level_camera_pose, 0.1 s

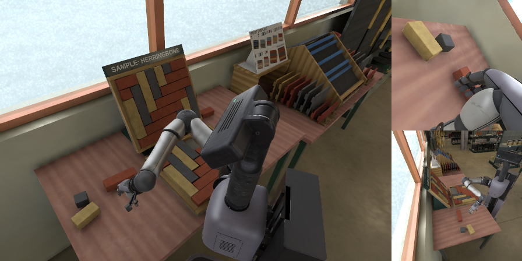R -220 823 511, 0 100 0, -84 0 55, 72, tips 12 -3 105, 18 82 106, 3 82 105, -11 82 103. Base. Camera 1720, 4 66 75, 100 -6 0
R445706378500600500416500555072t500500500i500500500m500500500r500500500 B500500500

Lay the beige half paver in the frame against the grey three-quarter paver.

R429706374500600500417500556072
